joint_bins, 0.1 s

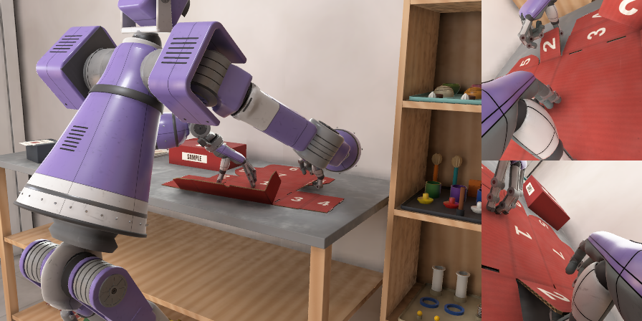R joints 78 33 -59 55 120 -41 -85, 657 -138 30, 34 30 -89, 37 83 42, 29, tips 17 17 107, 16 78 107, 6 43 74, -10 40 66. L joints 65 36 -54 99 52 -57 -1, 520 62 14, 4 -3 -100, -66 75 -4, 96, tips 15 13 123, 21 -106 124, 4 -107 125, -13 -107 122. Torso joints 439. Base. Camera -741 -844 433, 80 56 -21, 58 -82 1

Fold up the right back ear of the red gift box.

132 126 126 132 124 127 135 77 128 128 128 128 128 128 128 128 128 128 128 128 128 128 128 128 128 128 128 235 128 128 128 128 128 128 128 128 128 128 128 128 128 128 128 128
